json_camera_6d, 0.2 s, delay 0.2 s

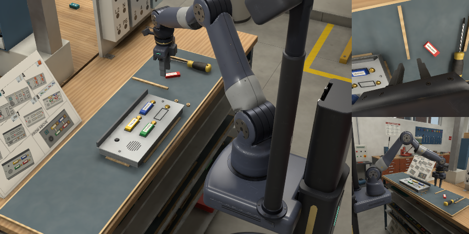R -40 -179 2083, 2 77 63, 34 -60 72, 37. Base. Camera 1293, -2 -77 -64
{"arm": {"position": [-0.040, -0.179, 2.083], "rotation": [-0.942, -0.200, 0.270, 0.336, -0.603, 0.724], "gripper": 0.037}, "base": [0.000, 0.000, 0.000]}

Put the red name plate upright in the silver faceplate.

{"arm": {"position": [-0.019, -0.199, 2.139], "rotation": [-0.988, 0.113, -0.107, -0.155, -0.629, 0.762], "gripper": 0.037}, "base": [0.000, 0.000, 0.000]}
